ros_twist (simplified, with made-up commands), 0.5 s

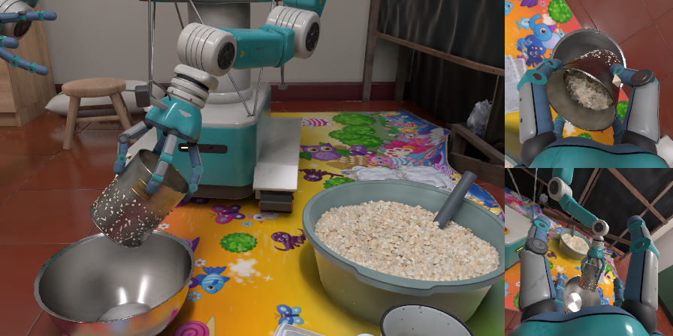R 462 -220 460, -12 99 -7, 97 10 -21, 126, tips 0 -73 123, 72 0 123, 0 72 123, -72 0 123. L 581 2 255, 40 -35 -84, 26 -84 48, 92, tips 0 47 123, 54 0 124, 0 -59 123, -51 0 123. Camera 1148 228 520, -92 -11 -39, -12 99 0

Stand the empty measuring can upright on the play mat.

right_twist: {linear: {x: 0.000, y: 0.000, z: 0.000}, angular: {x: 0.00, y: 0.00, z: 0.00}}
right_gripper: {position: 0.126}
right_thumb: {thumb_x: 0.000, thumb_y: 0.000, thumb_z: 0.000}
right_index: {index_x: 0.000, index_y: 0.000, index_z: 0.000}
right_middle: {middle_x: 0.000, middle_y: 0.000, middle_z: 0.000}
right_ring: {ring_x: 0.000, ring_y: 0.000, ring_z: 0.000}
left_twist: {linear: {x: 0.040, y: -0.126, z: -0.014}, angular: {x: -0.34, y: 0.08, z: 0.18}}
left_gripper: {position: 0.076}
left_thumb: {thumb_x: 0.000, thumb_y: 0.000, thumb_z: 0.000}
left_index: {index_x: 0.000, index_y: 0.000, index_z: 0.000}
left_middle: {middle_x: 0.000, middle_y: 0.000, middle_z: 0.000}
left_ring: {ring_x: 0.000, ring_y: 0.000, ring_z: 0.000}
